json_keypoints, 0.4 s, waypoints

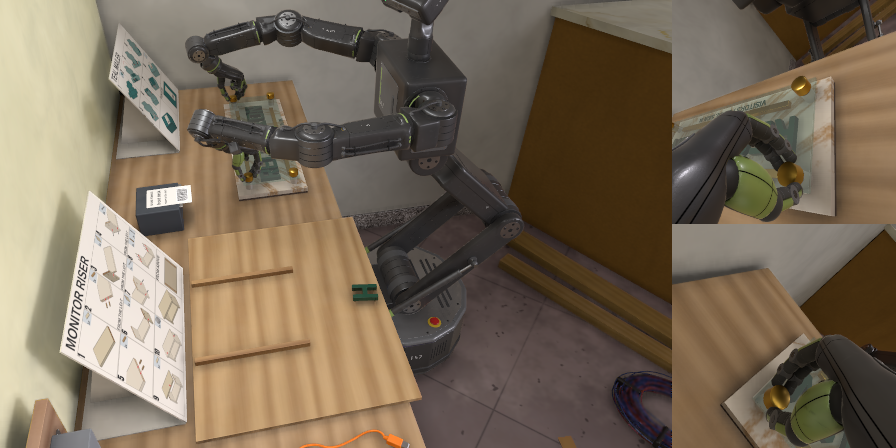R 522 -408 65, -1 1 -100, -93 -37 0, 19, tips 15 30 124, 24 64 125, 7 64 125, -10 43 56, -22 42 51. L 515 62 65, 0 -2 -100, 86 52 -1, 19, tips 16 -30 124, 24 -64 125, 6 -64 125, -10 -43 56, -22 -42 51. Base. Camera 559 1370 984, -17 -74 -65, -98 21 1
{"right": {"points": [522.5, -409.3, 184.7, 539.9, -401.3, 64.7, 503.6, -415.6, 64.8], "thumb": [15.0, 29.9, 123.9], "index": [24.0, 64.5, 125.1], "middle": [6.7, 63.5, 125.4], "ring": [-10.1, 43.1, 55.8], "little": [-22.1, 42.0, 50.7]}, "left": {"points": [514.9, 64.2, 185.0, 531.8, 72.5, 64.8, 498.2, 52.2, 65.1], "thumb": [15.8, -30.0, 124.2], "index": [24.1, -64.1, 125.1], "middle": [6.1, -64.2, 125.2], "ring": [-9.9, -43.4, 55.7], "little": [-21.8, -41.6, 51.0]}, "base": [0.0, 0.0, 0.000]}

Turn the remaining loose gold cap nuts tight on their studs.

{"right": {"points": [523.1, -409.6, 185.3, 540.8, -400.2, 65.3, 503.4, -417.4, 65.4], "thumb": [15.0, 27.6, 123.9], "index": [23.9, 66.4, 125.0], "middle": [6.7, 65.4, 125.2], "ring": [-10.1, 42.8, 55.8], "little": [-21.0, 40.3, 52.2]}, "left": {"points": [515.1, 63.3, 185.8, 532.5, 74.3, 65.8, 498.2, 51.0, 65.8], "thumb": [15.8, -27.8, 124.2], "index": [24.2, -66.4, 125.0], "middle": [6.1, -66.4, 125.2], "ring": [-10.0, -43.7, 55.5], "little": [-21.2, -41.0, 51.3]}, "base": [-0.5, -0.3, 0.000]}
